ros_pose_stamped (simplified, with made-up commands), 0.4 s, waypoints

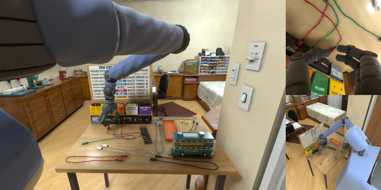R 735 -213 67, 16 13 -98, -61 79 0, 15, tips 0 -19 158, 15 18 160, -15 18 160. Base. Camera -122 -425 556, 95 -4 -31, -5 -100 -2
pose: {position: {x: 0.7346, y: -0.2133, z: 0.0673}, orientation: {x: -0.321, y: 0.941, z: 0.034, w: 0.098}}
gripper: {position: 0.0146}
thumb: {thumb_x: 0.0000, thumb_y: -0.0193, thumb_z: 0.1581}
index: {index_x: 0.0152, index_y: 0.0178, index_z: 0.1600}
middle: {middle_x: -0.0152, middle_y: 0.0179, middle_z: 0.1599}
base: {forward: 0.0000, left: 0.0000, turn_left: 0.000}

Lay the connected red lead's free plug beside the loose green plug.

pose: {position: {x: 0.7584, y: -0.1918, z: 0.0623}, orientation: {x: -0.106, y: 0.978, z: 0.021, w: 0.177}}
gripper: {position: 0.0135}
thumb: {thumb_x: 0.0000, thumb_y: -0.0185, thumb_z: 0.1587}
index: {index_x: 0.0152, index_y: 0.0170, index_z: 0.1607}
middle: {middle_x: -0.0152, middle_y: 0.0179, middle_z: 0.1605}
